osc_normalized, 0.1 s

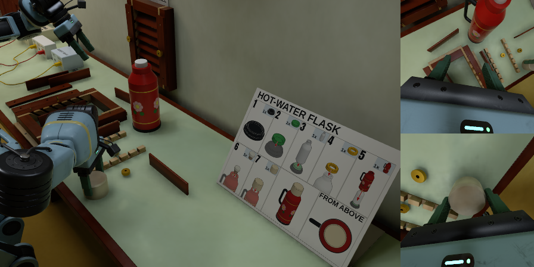R 335 -329 37, 0 1 -100, -68 -73 -1, 76. L 494 56 264, 42 -28 -86, -55 -83 0, 70. Base. Camera 121 -1189 740, 47 70 -54, 83 -56 0

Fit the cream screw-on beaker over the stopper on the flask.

[0.000, 0.000, 0.000, 0.000, 0.000, 0.000, -0.02, 0.000, 0.000, 0.000, 0.000, 0.000, 0.000, -0.27, 0.000, 0.000, 0.000]
